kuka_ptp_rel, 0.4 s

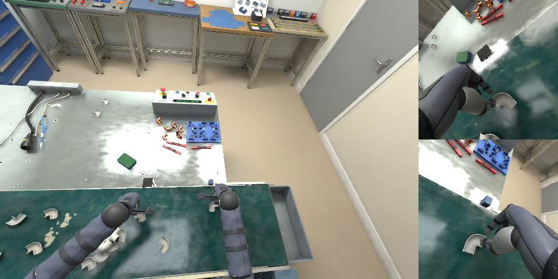R joints 60 29 -38 50 41 -74 14, 705 -353 180, -21 4 -98, 97 -14 -21, 2, tips 15 34 125, 16 59 126, 6 44 70, -10 41 62, -21 40 56. L joints 66 2 -62 55 36 -80 47, 666 0 176, -22 2 -98, -97 -4 22, 2, tips 14 -34 125, 16 -59 126, 6 -44 70, -10 -41 62, -22 -40 56. Torso joints 761. Base. Camera 492 -205 1011, 55 -13 -83, -4 -99 13

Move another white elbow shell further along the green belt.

R: PTP_REL {A1 -4.05, A2 -4.30, A3 -1.67, A4 18.29, A5 -10.54, A6 -11.02, A7 37.30}
R: GRIP(5.1)
R: SET_middle({middle_x 0.0, middle_y 0.1, middle_z 2.4})
R: SET_ring({ring_x 0.1, ring_y -0.1, ring_z 2.4})
R: SET_little({little_x -0.2, little_y -0.9, little_z 1.3})
L: PTP_REL {A1 -1.39, A2 12.82, A3 4.33, A4 11.03, A5 2.59, A6 -3.88, A7 -2.67}
L: GRIP(4.2)
L: SET_middle({middle_x 0.1, middle_y -0.1, middle_z 2.5})
L: SET_ring({ring_x 0.0, ring_y 0.1, ring_z 2.3})
